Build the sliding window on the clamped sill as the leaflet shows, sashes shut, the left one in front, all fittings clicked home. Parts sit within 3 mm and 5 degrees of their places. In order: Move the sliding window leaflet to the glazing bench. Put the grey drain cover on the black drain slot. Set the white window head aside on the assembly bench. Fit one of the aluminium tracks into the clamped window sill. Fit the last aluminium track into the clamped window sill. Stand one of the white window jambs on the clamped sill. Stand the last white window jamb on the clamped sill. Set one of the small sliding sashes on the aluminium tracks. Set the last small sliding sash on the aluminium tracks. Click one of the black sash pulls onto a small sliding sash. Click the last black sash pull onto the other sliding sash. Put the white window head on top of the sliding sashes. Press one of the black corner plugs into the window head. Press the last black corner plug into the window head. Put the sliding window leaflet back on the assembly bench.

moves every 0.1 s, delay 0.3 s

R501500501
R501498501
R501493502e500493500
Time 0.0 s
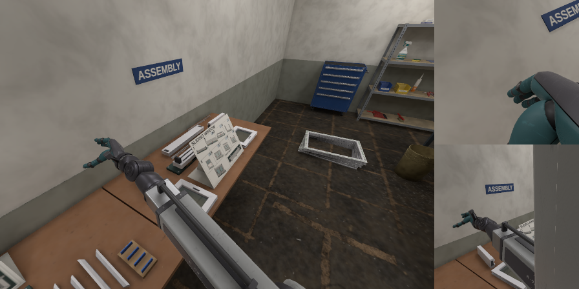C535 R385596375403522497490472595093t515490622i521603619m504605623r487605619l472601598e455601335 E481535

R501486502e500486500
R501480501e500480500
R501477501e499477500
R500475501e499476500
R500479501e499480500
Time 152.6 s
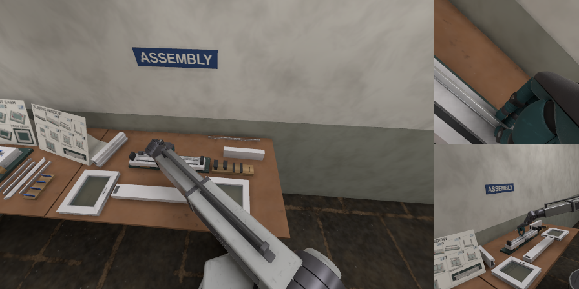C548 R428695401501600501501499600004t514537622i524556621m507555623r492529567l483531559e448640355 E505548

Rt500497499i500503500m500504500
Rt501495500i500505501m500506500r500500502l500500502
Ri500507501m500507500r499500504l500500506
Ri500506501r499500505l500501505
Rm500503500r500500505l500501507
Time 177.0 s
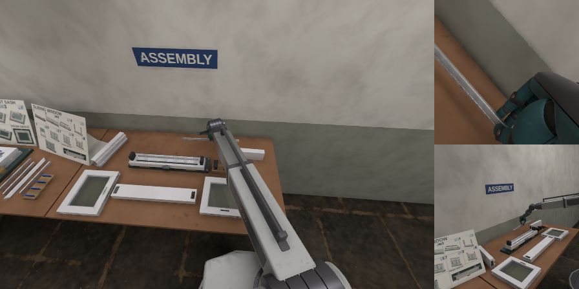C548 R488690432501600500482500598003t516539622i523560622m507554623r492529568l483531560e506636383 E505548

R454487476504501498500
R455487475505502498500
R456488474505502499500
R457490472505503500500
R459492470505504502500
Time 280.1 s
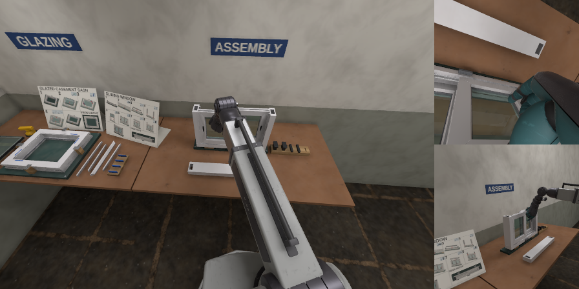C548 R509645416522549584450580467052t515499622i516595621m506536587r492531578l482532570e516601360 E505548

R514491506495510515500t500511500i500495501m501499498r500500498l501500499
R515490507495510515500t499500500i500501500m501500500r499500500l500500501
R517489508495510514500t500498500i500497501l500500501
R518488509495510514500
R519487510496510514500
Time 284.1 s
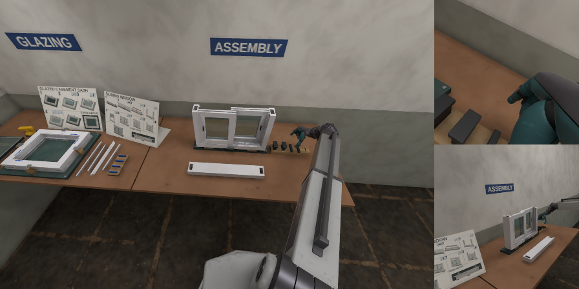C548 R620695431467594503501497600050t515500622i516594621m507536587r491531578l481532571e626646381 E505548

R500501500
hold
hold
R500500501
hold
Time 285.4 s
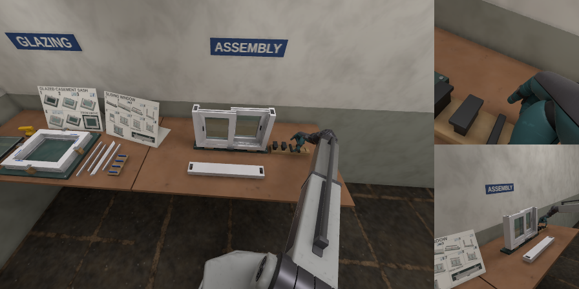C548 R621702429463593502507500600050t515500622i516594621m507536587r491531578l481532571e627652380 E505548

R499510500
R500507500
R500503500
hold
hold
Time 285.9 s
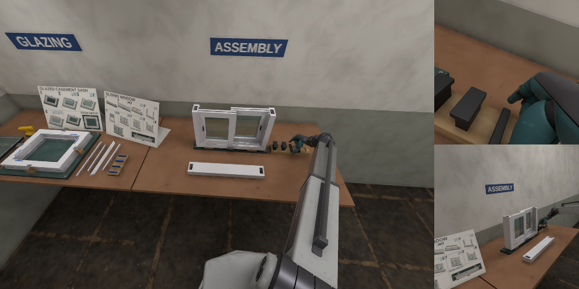C548 R620708429462592504508499600050t515500622i516594621m507536587r491531578l481532571e627657379 E505548

Rt500502500i500497501
Rt500504500i500495501
hold
Rt500504500i500495501
Rt500503500i500495501
Rt500503500i500495501
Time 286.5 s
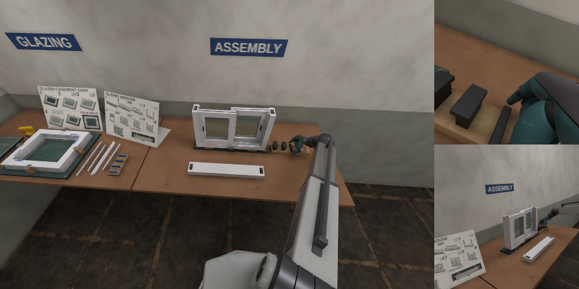C548 R620709429462592504508499600046t515502622i516591622m507536587r491531578l481532571e627658379 E505548

Rt499503499i499495500
Ri499494500
Rt500503500i499500500
Rt501507500i501491500m500500499r500500498l501500499
Rt502516499i502481499m500498496r501499496l502499497
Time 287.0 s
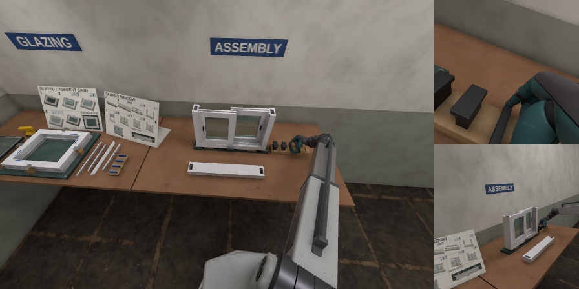C548 R620709429462592504508499600039t515507622i515584623m507536587r491531578l481532571e627658379 E505548

Rt502524497i503472498l502499496
Rt501524497i502474498m500498496r500499496l502499496
Rt501527496i502472496m500498496r500499496l502499496
R500501500m500498496r500499496l501499496
Rm500499496r500499496l501499496
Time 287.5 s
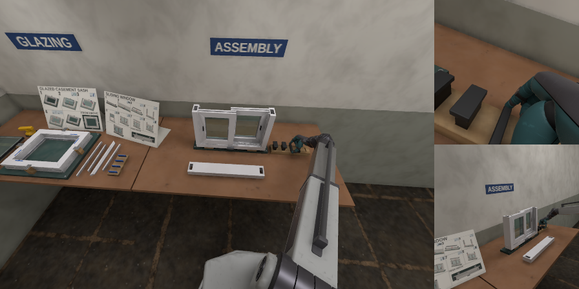C548 R620709429462592504508499600035t515508622i516581623m507535583r492531575l483531567e627658379 E505548

Rt502526495m500499496r500499496l501500496
R500498500m500499496r500499496
R500492500m500499496r500499496l501500498
R500487500500500499500m500499496r500499496l500501498
R499484498500498497500
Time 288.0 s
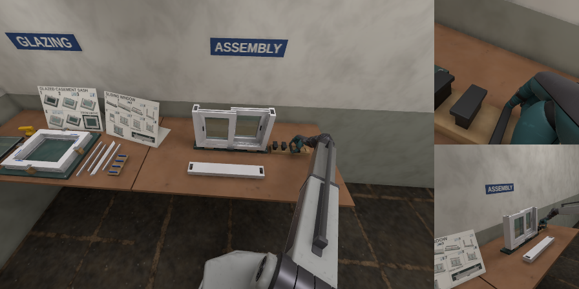C548 R620709429462592503508500600033t515509622i515582623m507532577r492529570l484530561e627658379 E505548

R497484496500495494500t500526495m500500497r500500496l500501499
R495484493500493491500
R493487490500491488500
R493489489500489486500m500501498r499501498
R494491489500488486500
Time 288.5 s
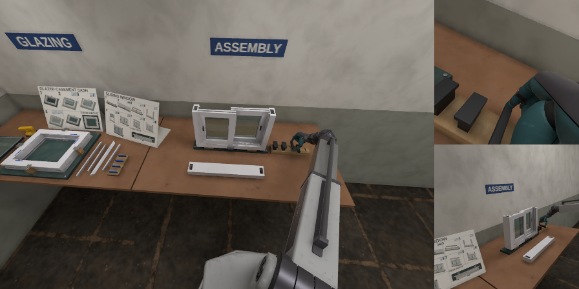C548 R619701428468595502503499600033t515509622i515582623m507531572r492528566l483531557e626651378 E505548

R494493489500488486500
R493493489500488486500
R493493490499488486500
R494494490499488486500
R494495490499488486500
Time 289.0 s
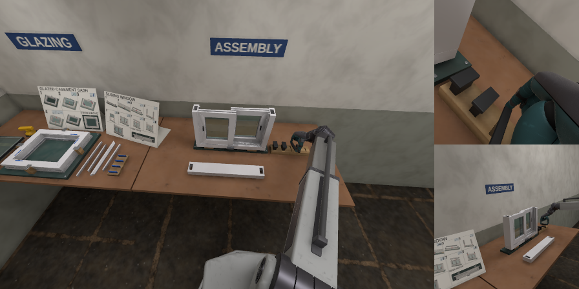C548 R617696421495600499481500598033t515509622i515582623m507532570r492529565l483531557e617642374 E505548

R493495490499488486500
R493495490498488486500
R493496491498488486500
R492496491498488486500
R492495491498488487500
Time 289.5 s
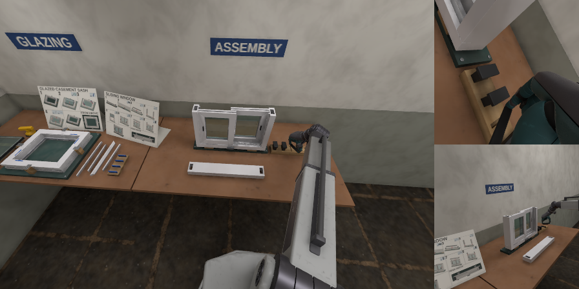C548 R614693415522598500460509591033t515509622i515582623m507532570r492529565l483531557e607637370 E505548

R492496492498488487500
R491497493498488486500
R490497492497488486500
R488496493497488487500
R488497494497488487500
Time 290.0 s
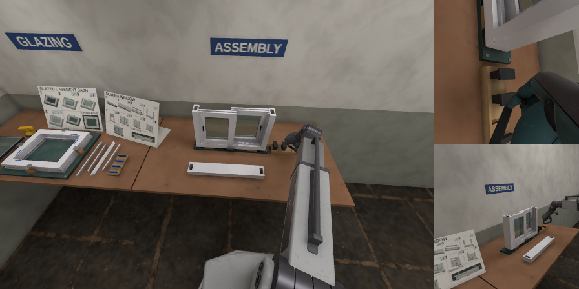C548 R611690410547588505445525579033t515509622i515582623m507532570r492529565l483531557e597634366 E505548

R487498495497488486500
R486498495497488486500
R484498495498488487500
R484498496498488487500
R484499497497488487500
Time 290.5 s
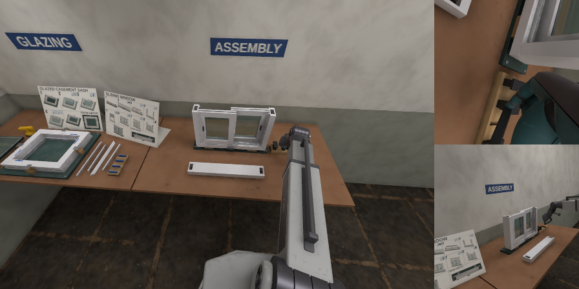C548 R604688407566574514437545563033t515509622i515582623m507532570r492529565l483531557e584633362 E505548

R483499498497488487500
R483498498498487487500
R483498498498487487500
R483498499498487487500
R483497500498487488500
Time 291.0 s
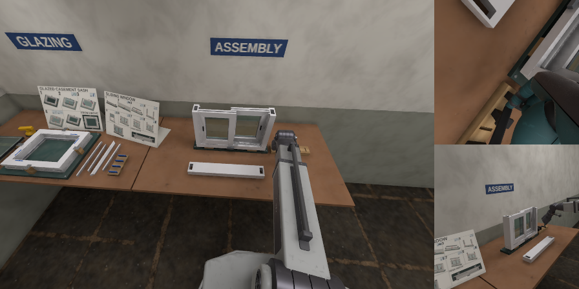C548 R596686405578556529438563546033t515509622i515582623m507532570r492529565l483531557e570635358 E505548

R483496500498487488500
R484496500498487487500
R485496500498487487500
R485495501499487488500
R485495502499487488500
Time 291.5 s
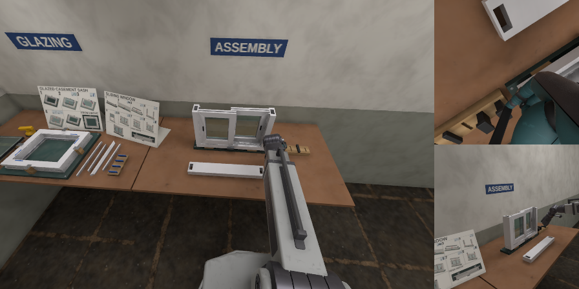C548 R586683405580537547446579528033t515509622i515582623m507532570r492529565l483531557e558636353 E505548

R485495502498487487500
R486494503498487487500
R486493504498487487500
R486493505498487487500
R486493507498487487500
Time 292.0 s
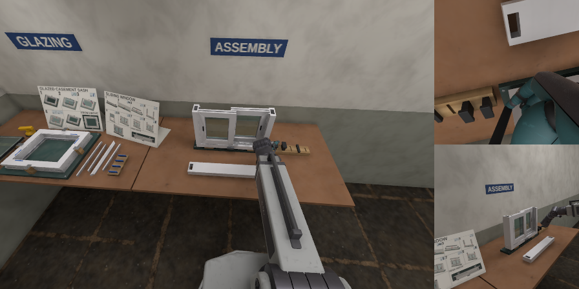C548 R577680406572520566462592513033t515509622i515582623m507532570r492529565l483531557e549638349 E505548

R486494509499487488500
R485494512499487487500
R487494518498488487500
R488495526498489489500
R492496528499491492500
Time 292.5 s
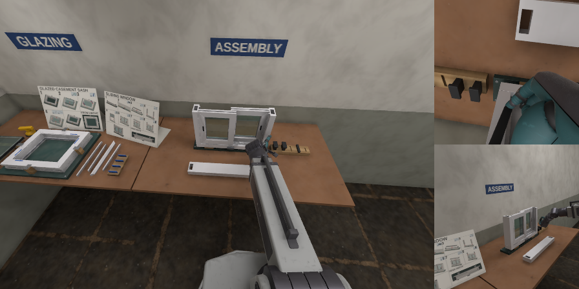C548 R568675411557506582484599504033t515509622i515582623m507532570r492529565l483531557e543639346 E505548

R497498524500495496500
R500500516
R501500507
R501500502500500500500
hold
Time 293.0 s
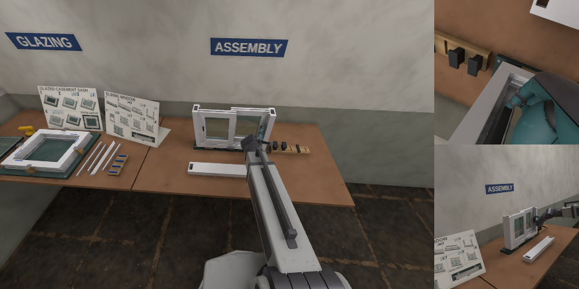C548 R563673424544500590499600500033t515509622i515582623m507532570r492529565l483531557e539640355 E505548

R501500500
hold
hold
R502500500
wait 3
R501501502503500499500
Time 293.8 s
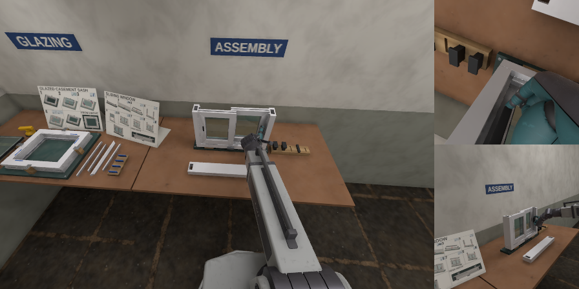C548 R563673424544500590499600500033t515509622i515582623m507532570r492529565l483531557e539640357 E505548

R501501504506500499500
R501501506508501499500
R501501506508501499500
R500500506505500500500
R500500505502500500500
R501501505
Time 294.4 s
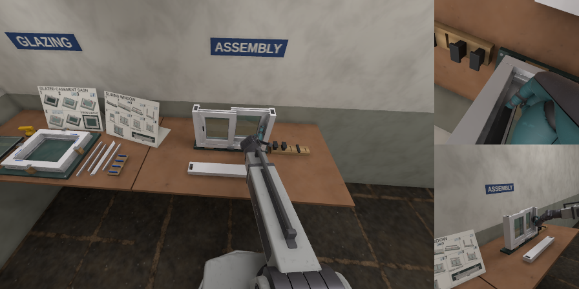C548 R564673426545493589501600508033t515509622i515582623m507532570r492529565l483531557e539643356 E505548

R502502505
R501503503t500526495i504471496r500500498l501500500
R501504501
R501502501498500500500
R501499502496500500500
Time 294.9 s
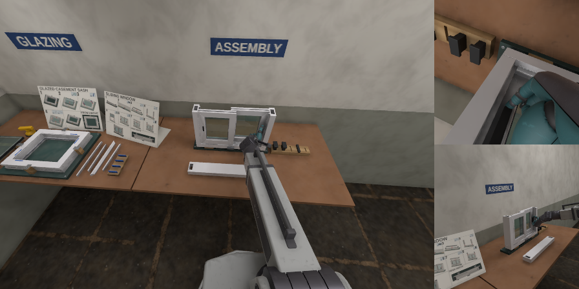C548 R564673428545488589501599513033t515509622i515582623m507532570r492529565l483531557e539645358 E505548

R502498503494500500500
R502498503492500501500
R501498503494500501500t503526495i501472496
R501498503496500500500
hold
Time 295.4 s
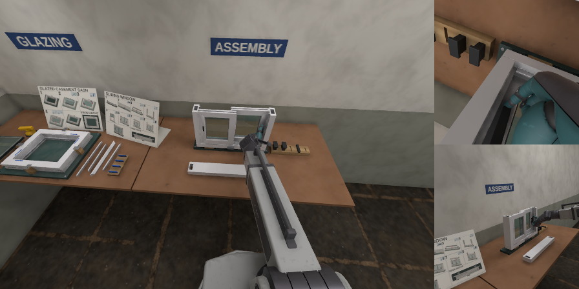C548 R564674429545493589501600508033t513509622i517581623m507532570r492529564l483531556e539644360 E505548

hold
hold
hold
hold
hold
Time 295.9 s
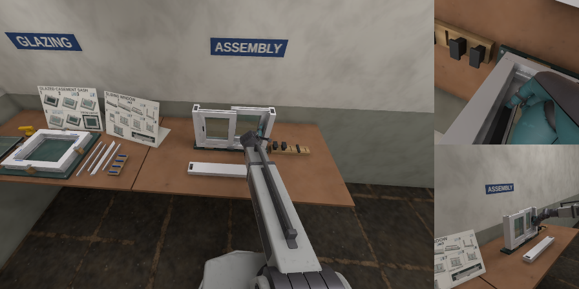C548 R564673430545499589501600501033t514509623i515581623m507532570r492529564l483531556e539641362 E505548

Rt502513498i501486499r500500499
Rt500499500i500499500r500500501l500500501
Ri500501500r499500500l499500500
Rr500500499l500500499
Rt499499500r500500499l501500500
Rt500499500i501500500l501500500
Rt500495500i500504500m500500501r500500501l500500501
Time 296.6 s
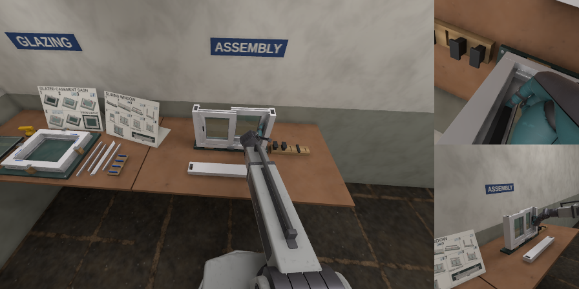C548 R564673430545499589501600501036t514507623i515584623m507532570r492529565l482531557e539641362 E505548

Rt501494500i500509499m500501508r500501506l500500506
Rt501492499i500511498m500502509l500501510
Rt501491499i500510498m500502509l500500506
Rt500490500i500509498m499503508r499500503l500500506
Rt500492500i500508498m499502507r499501503l500500505
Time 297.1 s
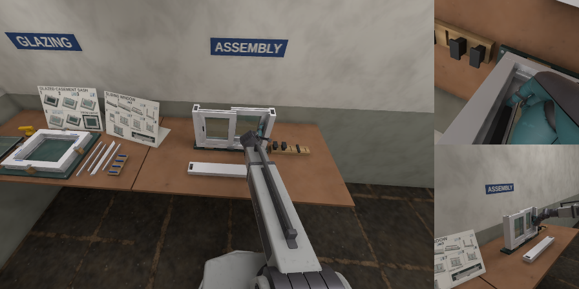C548 R564673430545499589501600501045t514502623i515591622m507533574r492529568l483531559e539641362 E505548

Rm500501506r499501503
Rm500501503r500501503
Rr500501503l500501502
Rr500501503l500501502
hold
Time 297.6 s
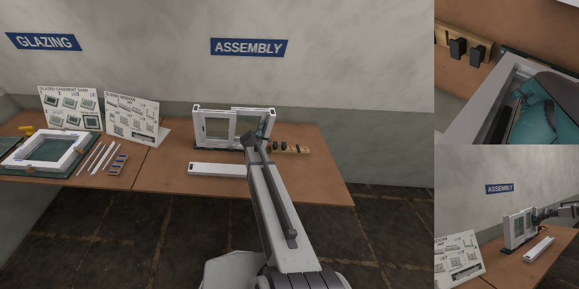C548 R564673430545499589501600501065t515490622i515603619m506536586r491531575l482531568e539641362 E505548

Rl500501502
hold
R501499498501500500500
R500497492502500500500
R500494488503500500500
R500490489503500500500
R500487493503500500500
R501485496504500500500
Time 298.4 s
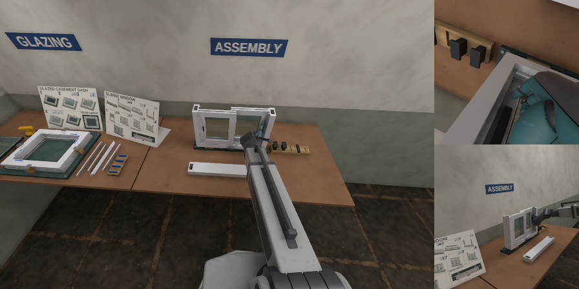C548 R564672428545497589501600503065t515490622i515603619m506537586r491532578l481532570e539641360 E505548

R501485498504500500500
R501485500503500500500
R501486503504500499500
R501489507504500499500
R501493509503499500500
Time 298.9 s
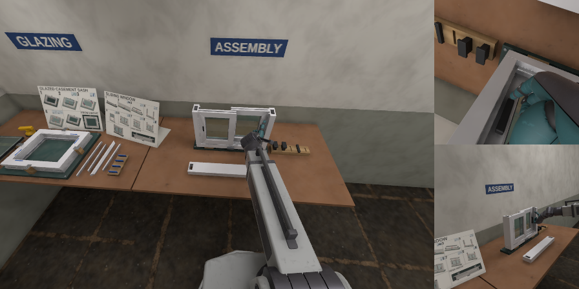C548 R563665424545492589501600509065t515490622i515603619m506537586r491532578l481532571e539637354 E505548

R502497508502500500500
R502500507
R501501508
R502501510
R503501512
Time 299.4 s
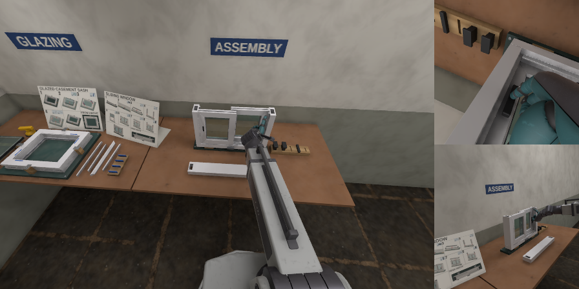C548 R564659427545486588501599515065t515490622i516604618m506537586r491532578l481532571e539635356 E505548

R503501513
hold
R504501508i497500500
R503501501
R503501493i497501499
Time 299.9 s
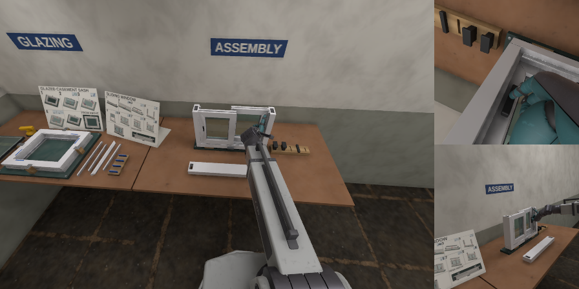C548 R563659430545489589501599512065t515490622i517603619m506537586r491532578l481532571e539634360 E505548

R502500487
R500499483
R499499483i501500500
R500500488i501500500
hold
